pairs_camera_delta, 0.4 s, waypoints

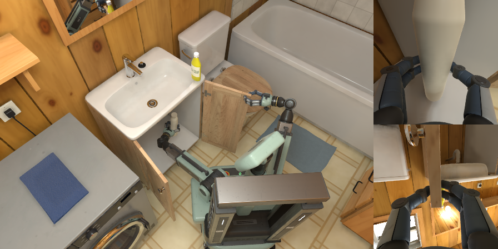R 355 -165 1570, -89 -21 41, -41 76 -50, 12, tips 0 -15 145, 12 15 146, -12 15 146. L -99 1 2086, 33 -53 78, 94 30 -19, 48, tips 0 33 145, 12 -32 146, -12 -33 147. Camera 2004, -2 -56 -83

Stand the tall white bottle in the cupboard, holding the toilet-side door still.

R: position x=+0 y=+0 z=+0 rotation rx=+0.0 ry=+0.0 rz=+0.1 grip=-12 thumb thumb_x=+0 thumb_y=+18 thumb_z=-9 index index_x=+0 index_y=-16 index_z=-6 middle middle_x=+0 middle_y=-15 middle_z=-6 | L: position x=-16 y=-1 z=+33 rotation rx=+5.0 ry=+1.4 rz=-3.9 grip=-15 thumb thumb_x=+0 thumb_y=-22 thumb_z=-7 index index_x=+0 index_y=+19 index_z=-5 middle middle_x=+0 middle_y=+19 middle_z=-5
